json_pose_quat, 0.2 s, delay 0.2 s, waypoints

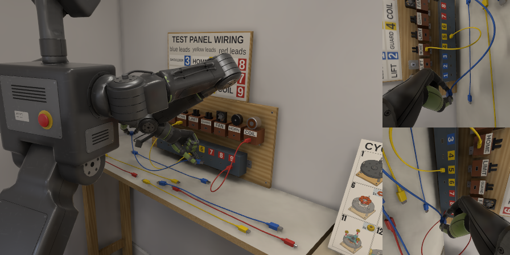R 359 -263 107, 1 -71 -71, 100 1 0, 4, tips 14 33 125, 16 59 126, 7 45 63, -10 42 57, -22 42 51. L 447 68 141, 58 39 -72, -58 82 -2, 4, tips 15 -33 124, 16 -58 126, 7 -45 63, -10 -43 56, -22 -42 51. Base. Camera -579 -670 509, 88 40 -27, 42 -91 1
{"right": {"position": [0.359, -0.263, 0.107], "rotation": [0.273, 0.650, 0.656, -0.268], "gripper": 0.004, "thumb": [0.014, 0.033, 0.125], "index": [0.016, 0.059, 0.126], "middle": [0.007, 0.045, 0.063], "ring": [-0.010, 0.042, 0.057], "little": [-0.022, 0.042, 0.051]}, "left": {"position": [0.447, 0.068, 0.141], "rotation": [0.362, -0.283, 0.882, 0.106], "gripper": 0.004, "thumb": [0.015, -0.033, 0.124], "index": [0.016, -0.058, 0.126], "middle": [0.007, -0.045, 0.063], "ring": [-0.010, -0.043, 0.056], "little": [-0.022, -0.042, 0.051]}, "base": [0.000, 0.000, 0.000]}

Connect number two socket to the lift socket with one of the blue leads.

{"right": {"position": [0.395, -0.224, 0.135], "rotation": [0.302, 0.567, 0.729, -0.235], "gripper": 0.000, "thumb": [0.016, 0.045, 0.122], "index": [0.018, 0.048, 0.123], "middle": [0.007, 0.044, 0.064], "ring": [-0.010, 0.043, 0.057], "little": [-0.021, 0.041, 0.051]}, "left": {"position": [0.467, 0.041, 0.137], "rotation": [0.371, -0.151, 0.915, 0.048], "gripper": 0.000, "thumb": [0.017, -0.048, 0.119], "index": [0.019, -0.042, 0.119]}}
